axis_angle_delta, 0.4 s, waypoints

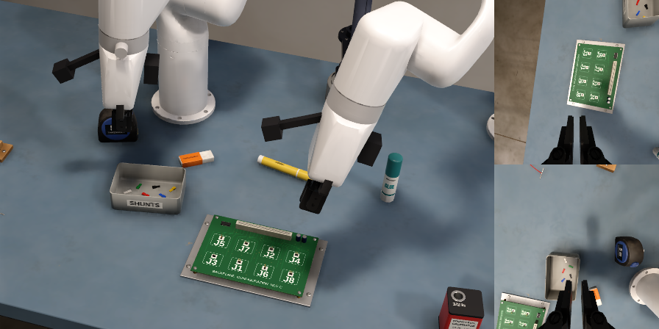R 301 -396 155, -3 -8 -100, -99 -11 4, 12. L 480 -80 183, 14 -24 -96, -99 2 -15, 8. Camera 1351 -144 996, -75 -3 -66, -8 100 4

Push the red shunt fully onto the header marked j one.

right position: 0.0 1.4 -2.4; rotation: -0.01 0.12 0.99 52.7
left position: 0.7 -3.4 -1.5; rotation: -0.34 0.21 0.92 48.9; gripper: 0.9
